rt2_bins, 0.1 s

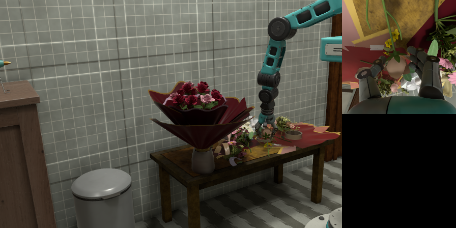R 476 114 58, 22 -14 -97, 69 72 5, 47, tips 0 -34 122, 19 23 123, 0 28 123, -19 28 123. Camera -714 1235 604, 86 -43 -25, -46 -89 -6

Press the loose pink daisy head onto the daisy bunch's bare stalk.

0 124 126 129 129 127 114 177 128 128 128 128 129 128 128 128 128 128 128 128
